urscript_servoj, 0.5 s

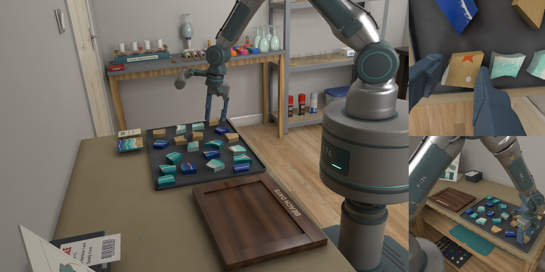R joints 38 35 109 8 24 65, 488 -337 38, 19 -8 -98, 93 -32 20, 42. Torso joints 90. Base. Camera 856 877 515, -25 -88 -40, -95 30 -8
servoj([0.6593, 0.6140, 1.9066, 0.1370, 0.4232, 1.1263])
rq_move(135)
set_torso([0.090])
set_base([0.000, 0.000, 0.0000])

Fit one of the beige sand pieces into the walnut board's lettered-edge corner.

servoj([0.5385, 0.5150, 1.9966, 0.2308, 0.4528, 0.8300])
rq_move(149)
set_base([0.000, 0.000, -0.0001])
